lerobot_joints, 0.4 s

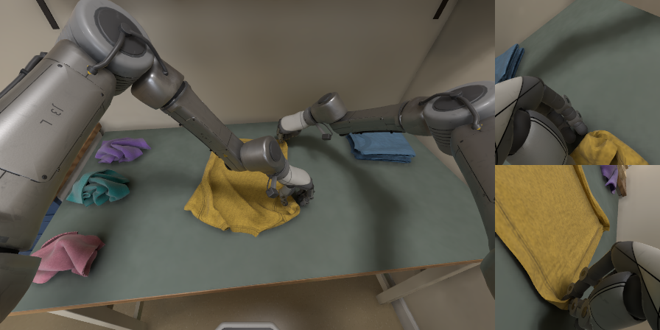R joints 83 43 -116 60 -1 28 54, 809 -157 807, 45 1 -89, 0 100 1, 0, tips 20 60 129, 28 66 138, 6 46 130, -11 51 131. L joints 105 22 -128 100 -8 -4 116, 500 -144 805, -1 0 -100, -19 98 1, 36, tips 14 -25 134, 25 -77 136, 6 -77 135, -12 -77 131. Torso joints 647. Base. Head 0 46. Camera 138 -1 1347, 69 0 -72, 0 -100 0
{"right_j1.pos": 82.7, "right_j2.pos": 43.3, "right_j3.pos": -116.1, "right_j4.pos": 59.7, "right_j5.pos": -0.9, "right_j6.pos": 28.3, "right_j7.pos": 54.3, "right_grip.pos": 0, "right_thumb_x.pos": 20.5, "right_thumb_y.pos": 59.5, "right_thumb_z.pos": 129.1, "right_index_x.pos": 28.2, "right_index_y.pos": 65.7, "right_index_z.pos": 137.8, "right_middle_x.pos": 5.6, "right_middle_y.pos": 46.2, "right_middle_z.pos": 130.1, "right_ring_x.pos": -11.1, "right_ring_y.pos": 51.3, "right_ring_z.pos": 131.5, "left_j1.pos": 105.5, "left_j2.pos": 21.5, "left_j3.pos": -127.6, "left_j4.pos": 100.4, "left_j5.pos": -7.6, "left_j6.pos": -4.1, "left_j7.pos": 116.0, "left_grip.pos": 34, "left_thumb_x.pos": 14.4, "left_thumb_y.pos": -25.1, "left_thumb_z.pos": 134.2, "left_index_x.pos": 25.3, "left_index_y.pos": -77.0, "left_index_z.pos": 135.8, "left_middle_x.pos": 6.3, "left_middle_y.pos": -76.7, "left_middle_z.pos": 135.1, "left_ring_x.pos": -11.6, "left_ring_y.pos": -77.2, "left_ring_z.pos": 131.5, "t1.pos": 647.2, "forward.pos": 0.0, "left.pos": 0.0, "turn_left.pos": 0.0, "pan.pos": 0.1, "tilt.pos": 45.9}

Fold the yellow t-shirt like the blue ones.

{"right_j1.pos": 82.7, "right_j2.pos": 43.4, "right_j3.pos": -116.1, "right_j4.pos": 59.8, "right_j5.pos": -0.9, "right_j6.pos": 28.2, "right_j7.pos": 54.3, "right_grip.pos": 0, "right_thumb_x.pos": 22.7, "right_thumb_y.pos": 81.0, "right_thumb_z.pos": 115.6, "right_index_x.pos": 20.4, "right_index_y.pos": 34.9, "right_index_z.pos": 124.7, "right_middle_x.pos": 5.6, "right_middle_y.pos": 46.0, "right_middle_z.pos": 129.3, "right_ring_x.pos": -11.1, "right_ring_y.pos": 51.8, "right_ring_z.pos": 131.5, "left_j1.pos": 105.5, "left_j2.pos": 21.2, "left_j3.pos": -127.9, "left_j4.pos": 100.7, "left_j5.pos": -7.5, "left_j6.pos": -5.2, "left_j7.pos": 116.2, "left_grip.pos": 35, "left_thumb_x.pos": 14.7, "left_thumb_y.pos": -25.1, "left_thumb_z.pos": 134.3, "left_index_x.pos": 25.3, "left_index_y.pos": -77.1, "left_index_z.pos": 135.8, "left_middle_x.pos": 6.2, "left_middle_y.pos": -76.3, "left_middle_z.pos": 135.1, "left_ring_x.pos": -11.6, "left_ring_y.pos": -77.3, "left_ring_z.pos": 131.4, "t1.pos": 647.2, "forward.pos": -0.2, "left.pos": 0.1, "turn_left.pos": 0.0, "pan.pos": 0.1, "tilt.pos": 45.9}
